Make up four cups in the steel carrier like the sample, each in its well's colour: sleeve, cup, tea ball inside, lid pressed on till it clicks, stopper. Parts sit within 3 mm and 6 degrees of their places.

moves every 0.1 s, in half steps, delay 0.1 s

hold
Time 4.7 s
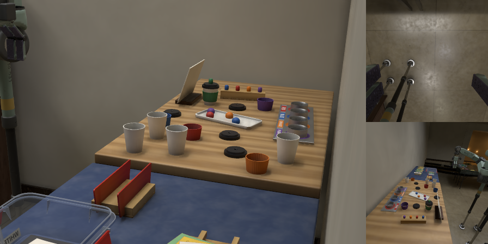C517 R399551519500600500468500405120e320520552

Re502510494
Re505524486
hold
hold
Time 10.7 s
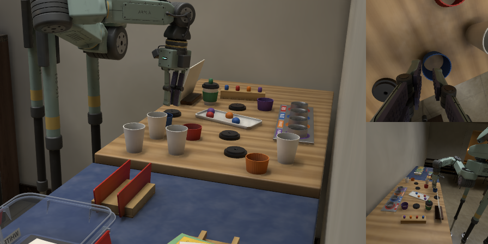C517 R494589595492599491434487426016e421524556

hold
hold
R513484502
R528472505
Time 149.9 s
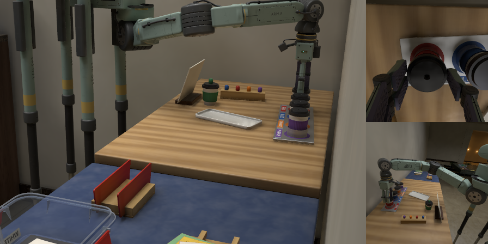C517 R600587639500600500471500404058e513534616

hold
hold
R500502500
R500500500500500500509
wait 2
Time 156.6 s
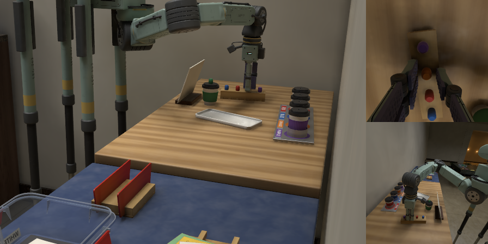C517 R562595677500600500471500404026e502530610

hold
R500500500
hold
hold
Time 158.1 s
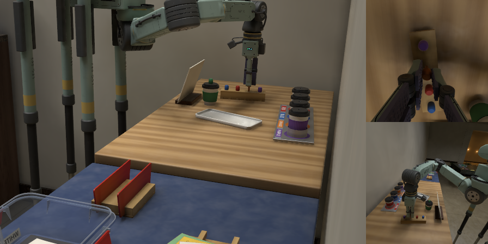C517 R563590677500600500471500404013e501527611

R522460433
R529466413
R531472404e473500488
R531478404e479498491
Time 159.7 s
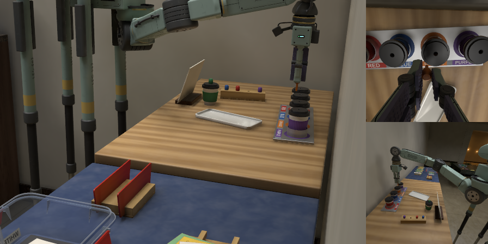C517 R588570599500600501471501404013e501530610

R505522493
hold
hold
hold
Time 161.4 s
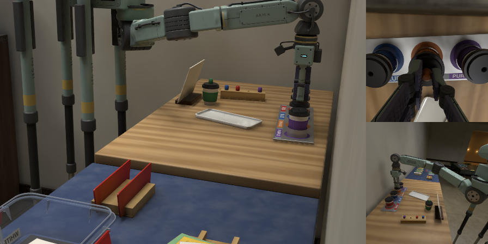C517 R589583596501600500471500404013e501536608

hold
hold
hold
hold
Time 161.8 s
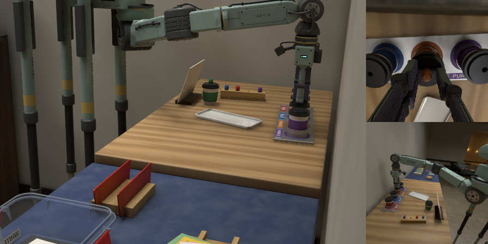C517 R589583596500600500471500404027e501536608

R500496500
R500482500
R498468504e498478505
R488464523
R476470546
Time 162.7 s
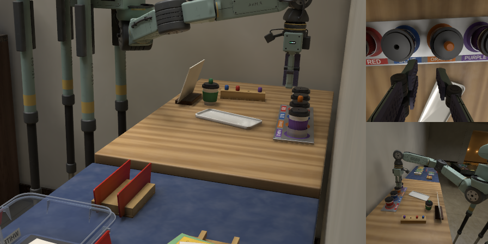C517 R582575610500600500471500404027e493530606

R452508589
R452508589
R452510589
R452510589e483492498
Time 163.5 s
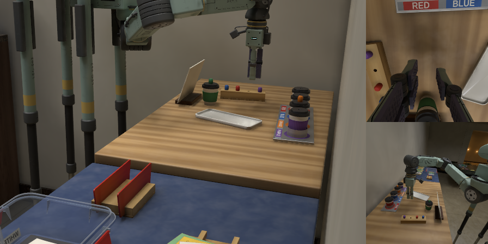C517 R560579649500600499471499404027e482526603

R453512591e514490508
R454514588e519490510
R454522586e527498510
R458530579e541528504
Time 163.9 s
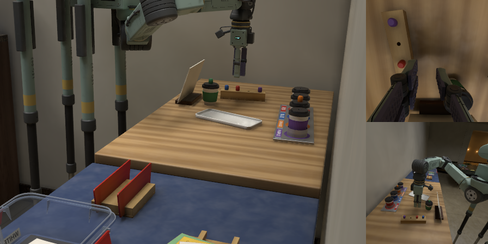C517 R549581668500600499471499404027e485523605

R471534553e536540498
R488534523
R496524509
hold
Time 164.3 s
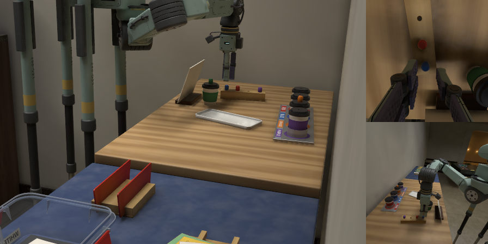C517 R543588680500600500471500404027e491528606

R500500500
hold
R500502500
R500514500
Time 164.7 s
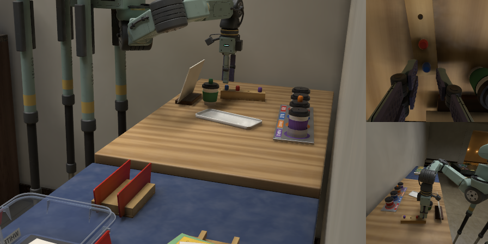C517 R543589680500600500471500404027e491529606

R500526500
R500526500
R500520500
R500512500
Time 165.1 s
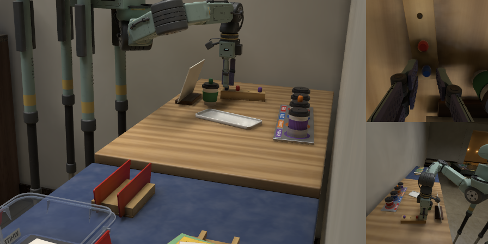C517 R543594680500600500471500404027e492531605

hold
R500500500
R500500500500500500481
hold
hold
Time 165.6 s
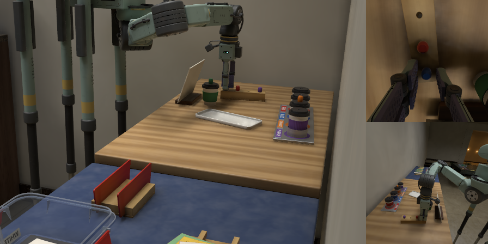C517 R543595680500600500471500404027e492532605

hold
hold
hold
hold
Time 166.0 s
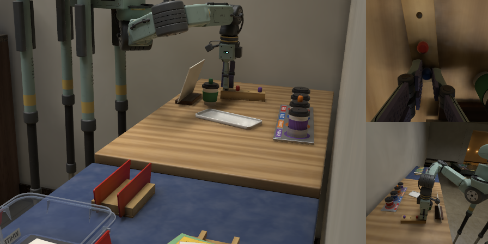C517 R543595680500600500471500404013e492532605

hold
R500474500
R501450497
R512442484e489474504
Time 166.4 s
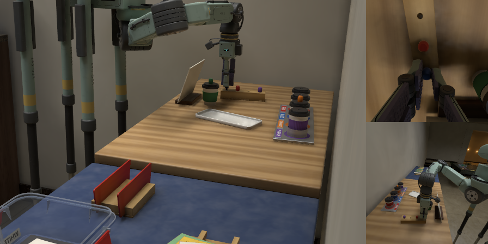C517 R543592680500600500471500404013e492531605

R524448470
R542458449
R556466432
R562474426e495500498
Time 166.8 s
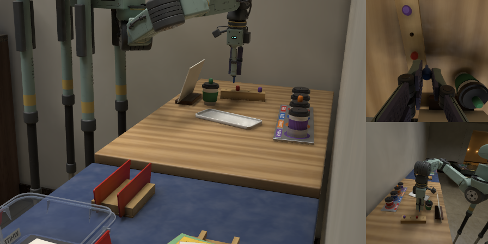C517 R550581672500600501471501404013e489528605

R562478423
R563478421
R564482422
R564482422e517498506
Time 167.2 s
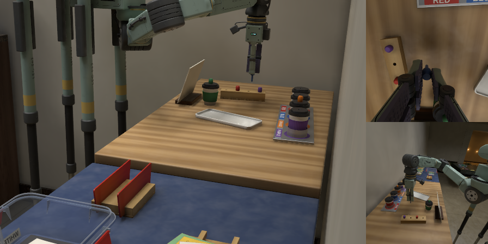C517 R565575653499600501471501404013e490529605

R564482422e519494510
R564482422e525496511
R564484422e531498514
R564486422e537502516
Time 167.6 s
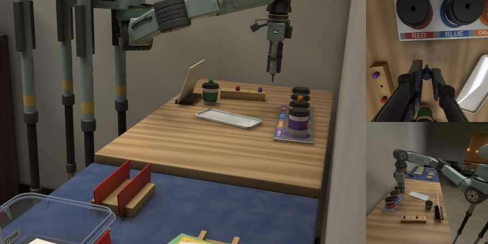C517 R579571636499600501471501404013e496529608

R566488421e541502520
R561498429e542502522
R555508434e542506522
R536522459
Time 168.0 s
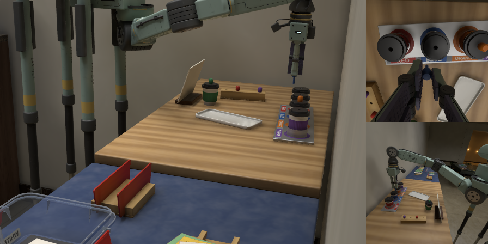C517 R591570621499600501471501404013e503529611

R519530480
R506522494
hold
hold
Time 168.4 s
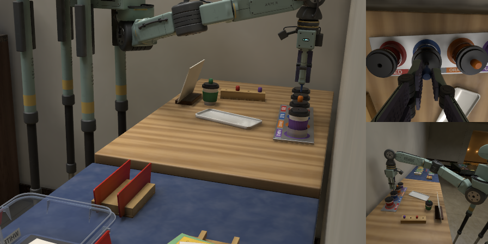C517 R595574617500600500471500404013e507532612

hold
R500516500
R500530500
R500534500
R500530500
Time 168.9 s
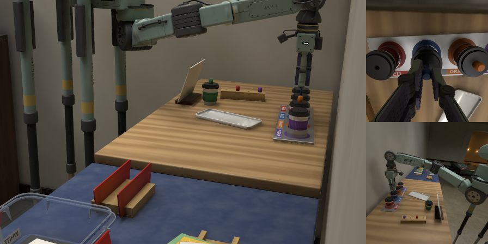C517 R595578617500600500471500404013e506534612

R500534500
R502534499
R500524500e499502498
Re497496499
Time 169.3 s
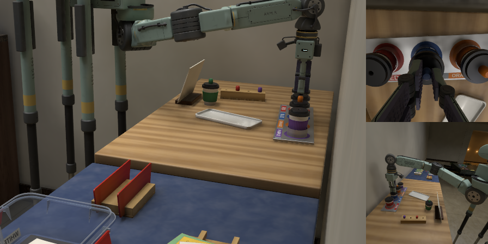C517 R595582617500600500471500404013e506537611

hold
R500514500501500502504
hold
R500508500
R500502500499500503514
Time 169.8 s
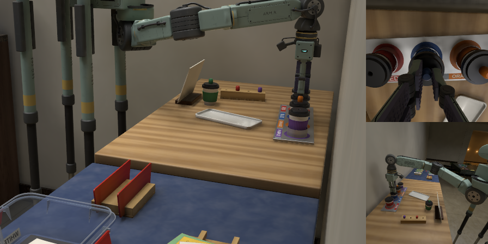C517 R595582617501600500471500404013e505536611

hold
R501498502500500500500
hold
R500496500
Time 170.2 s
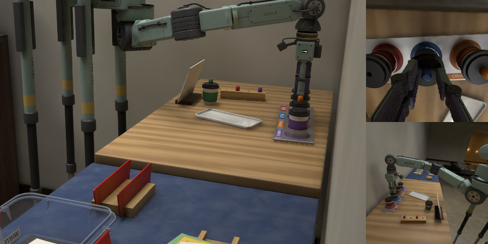C517 R595583617500600500471500404027e506536611

R500482500
R498466504
R485464522
R472472544
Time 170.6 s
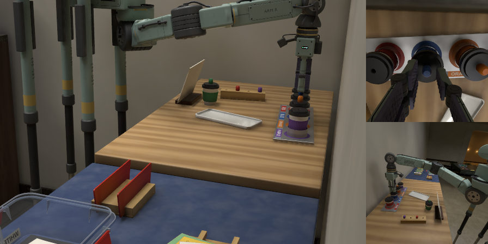C517 R594579617500600500471500404027e506534611

R456486564
R447496576e465492483
R443504585e466492485
R443508585e471490489
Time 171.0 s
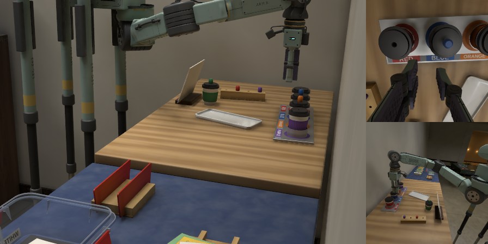C517 R586575630500600499471500404027e500532608

R444512584
R443512585
R444514587
R443514585e495496498
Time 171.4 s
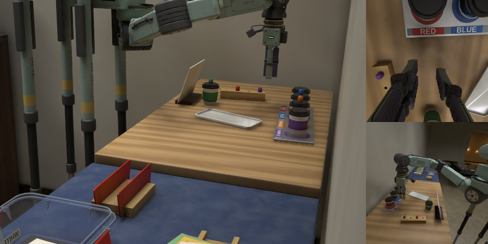C517 R571578651500600499471499404027e494531606

R444518584e498492501
R445520582e505494504
R447524581e510498506
R450530574e516502507
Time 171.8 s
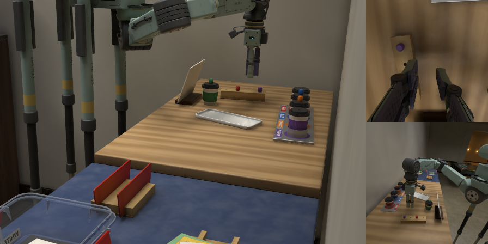C517 R560581667500600499471499404027e494529607

R467536551e514506504
R484536525e509512500
R494524510
R499508503
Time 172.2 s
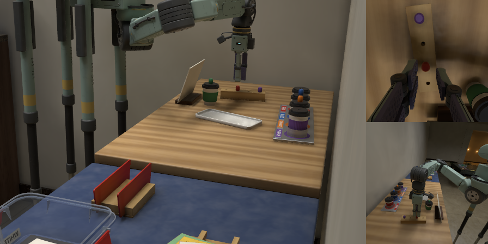C517 R553588678500600499471499404027e497530608

hold
hold
R500514500
R499526498
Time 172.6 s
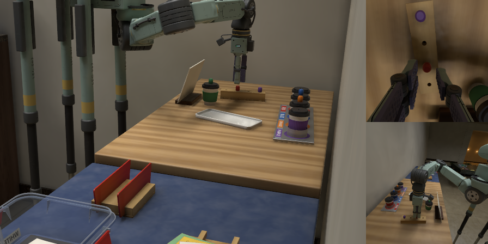C517 R553590679500600500471500404027e497531608

R499528498
R502522499
R500512500
R500504500
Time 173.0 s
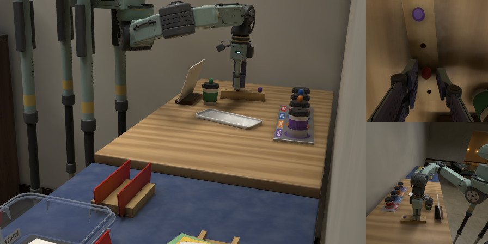C517 R552595679500600500471500404027e498533607

hold
R500500500500500500481
hold
hold
hold
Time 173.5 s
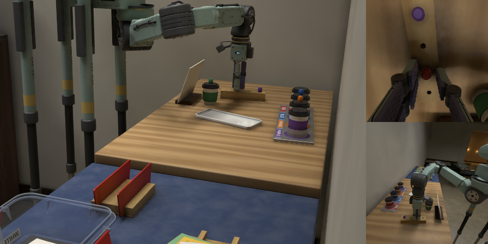C517 R552595679500600500471500404024e498534607

hold
hold
hold
hold
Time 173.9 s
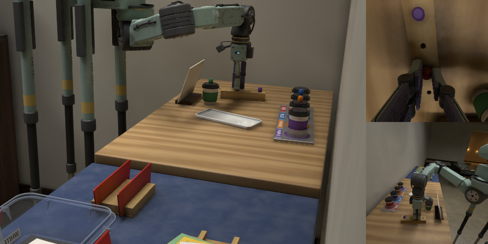C517 R552595679500600500471500404013e498534607

R500474500
R503446498
R517440486
R534446471e496476505
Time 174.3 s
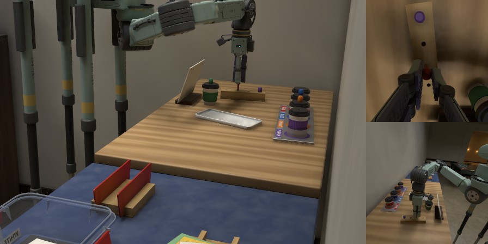C517 R553588678500600500472500404013e497532607

R554454453e501482506
R568460441e508492507
R577466433e517498509
R579470432e520496511
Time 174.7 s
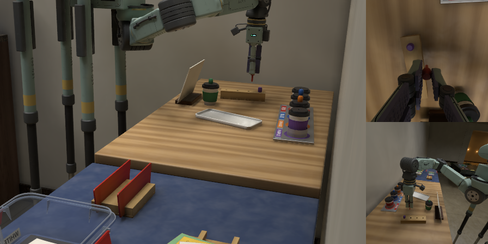C517 R566578667499600501471500404013e498528609

R579474432e527496515
R578478435e530498517
R581480431e535498521
R579482432e540500526
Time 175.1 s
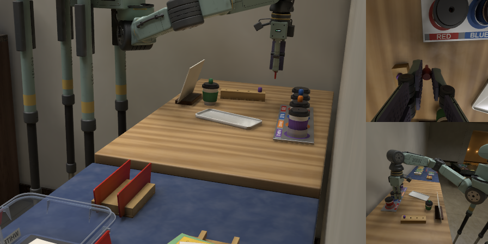C517 R583572653499600501471500404013e503528612

R576490436e541502527
R567502444e540506526
R544518464
R522530483
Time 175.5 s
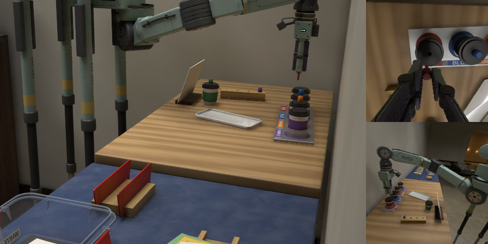C517 R598571640499600501471500404013e512529618

R509524495
hold
hold
hold
R498516501
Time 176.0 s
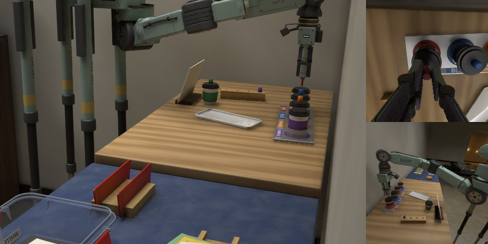C517 R600574639500600500471500404013e514531618

R498530501
R500534500
R502530499
R500530500
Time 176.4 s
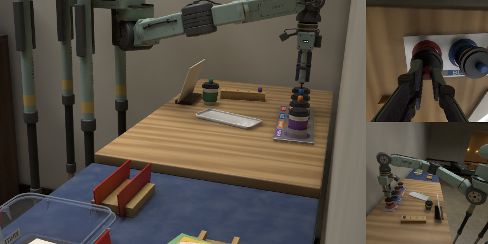C517 R600579639500600500471500404013e514534617

R500530500e498506497
R500522500
hold
hold
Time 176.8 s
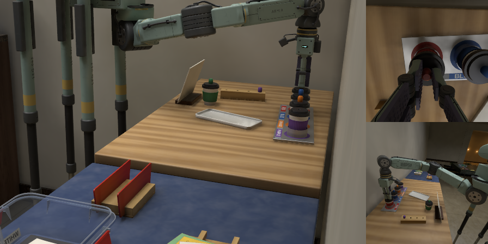C517 R600582639500600500471500404013e513535616

R499508498501500502504
R499502498501500502514
R500500500
hold
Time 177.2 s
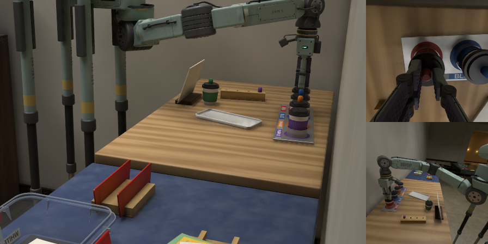C517 R600583639500600500471500404020e513535616

R500498500
R500498500
R500484500
R498468501
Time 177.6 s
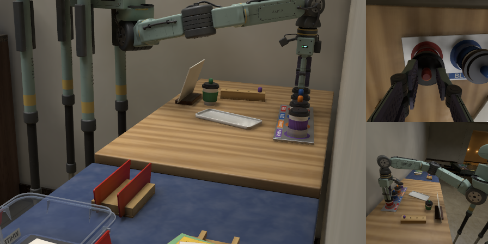C517 R600582639500600500471500404027e514535617

R487464514
R475472533
R462488554e478486490
R449502568e476490486
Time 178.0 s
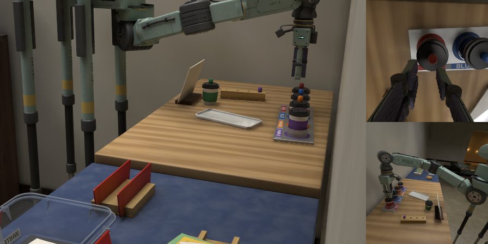C517 R596576644500600500471500404027e512532617

R442510576e479494487
R444514575e482498489
R446520574e489502493
R444526575e492504493
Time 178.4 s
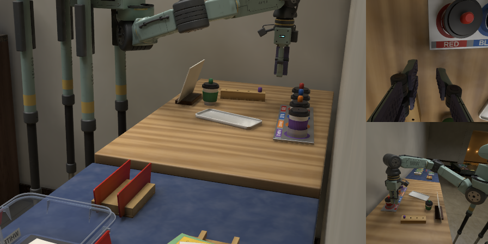C517 R584578660500600499471500404027e508530614

R446532572e498506497
R453536563
R470538540
R486538520
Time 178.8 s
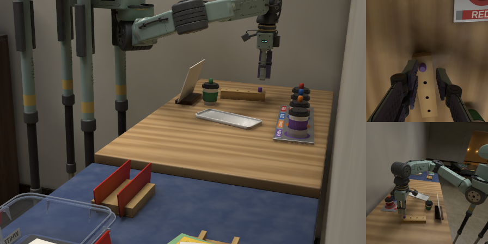C517 R573585674500600499472499404027e507531613

R497524506
R501508502
hold
hold
R502514499
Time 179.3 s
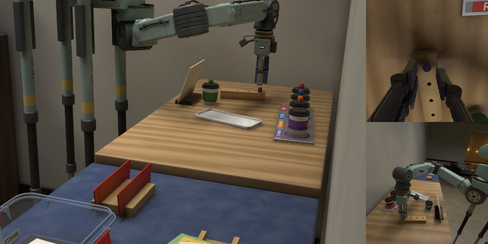C517 R572589675500600500471500404027e508534613

R502526499
R500528500
R500522500
R500512500e496498498
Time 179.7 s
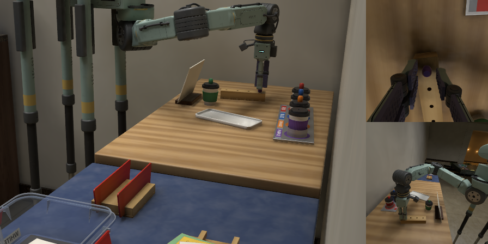C517 R572594675500600500471500404027e508536612

hold
hold
R500500500500500500481
R500502500
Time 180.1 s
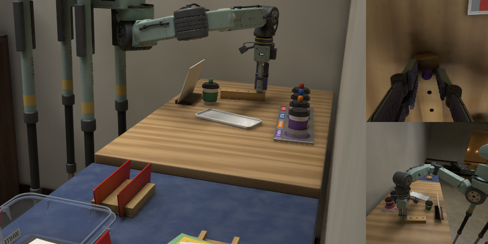C517 R572595675500600500471500404027e508536612

hold
hold
hold
hold
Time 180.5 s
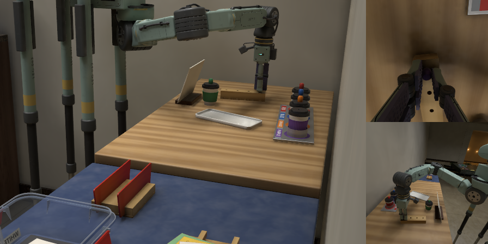C517 R572595675500600500471500404014e508536612

hold
hold
R500472500500500500504
R500444496
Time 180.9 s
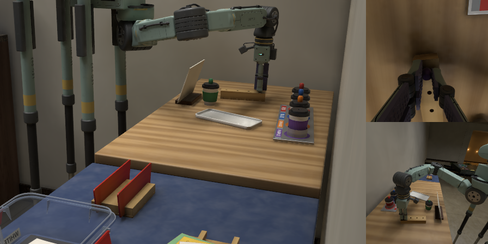C517 R572595675500600500471500404013e508536612

R502438476
R505448451
R508462424e462486482
R510468405e459490480
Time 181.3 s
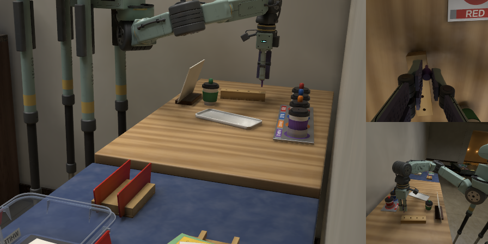C517 R573583668500600500471500404013e505532611

R512474392e459498480
R512482395e465502483
R512484392e469502486
R513484394e475502489
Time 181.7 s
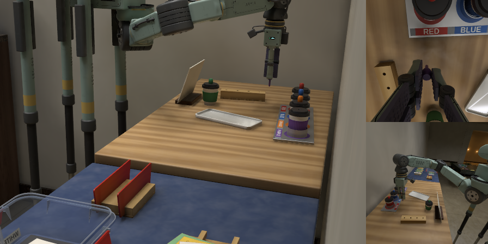C517 R576577645500600501471501404013e496531607

R512484392e482502492
R512484392e485500494
R512484395e492498498
R511484393e500500500
